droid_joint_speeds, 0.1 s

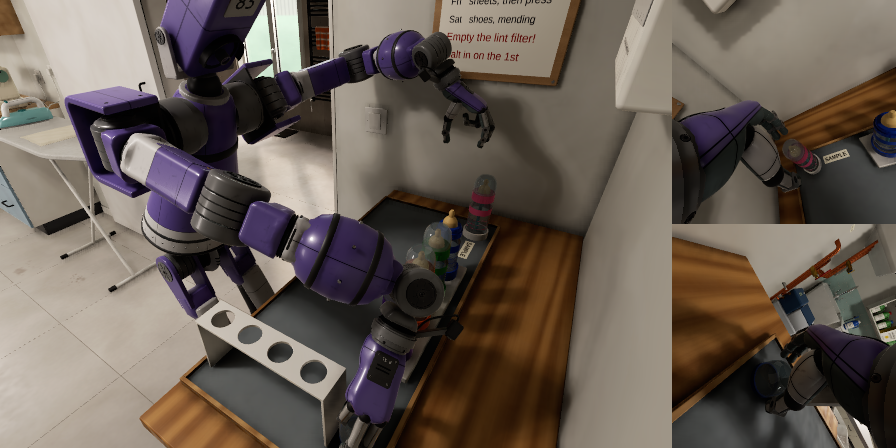R joints 105 11 -123 38 82 -92 97, 588 -261 936, -33 -9 -94, 26 -97 0, 70, tips 15 4 124, 24 90 125, 6 90 126, -10 40 66. L joints 139 71 -108 100 78 -70 40, 527 374 1175, 0 0 -100, -98 -18 0, 66, tips 15 -7 124, 24 -87 125, 6 -87 126, -10 -41 66. Torso joints 487. Base. Camera 733 -527 1477, -47 71 -53, 84 54 -2

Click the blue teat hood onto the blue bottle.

[-0.13, -0.06, 0.01, -0.17, -0.04, 0.08, -0.03, 0.40, 0.000, 0.033, 0.000, 0.000, -0.032, 0.000, 0.000, -0.024, 0.000, 0.000, 0.000, 0.000, 0.00, 0.00, 0.00, 0.00, 0.00, 0.00, 0.00, 0.32, 0.000, 0.000, 0.000, 0.000, 0.000, 0.000, 0.000, 0.000, 0.000, 0.000, 0.000, 0.000, 0.000, 0.000, 0.000, 0.00]
